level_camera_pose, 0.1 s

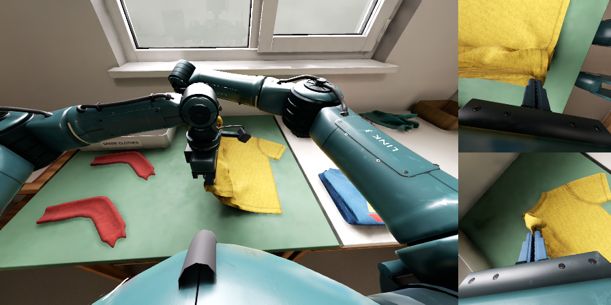R -61 307 496, 25 88 41, 85 0 -52, 4. L -51 330 250, 0 100 -1, -2 -1 -100, 2. Base. Head -8 43. Camera 436, 0 68 73, 100 0 0
R485577374525588541585500448004 L487583312500600499498499400002 B500500500 E500500

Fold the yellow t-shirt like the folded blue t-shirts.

R481580374525588541585500448005 L483586312501600499498499400005
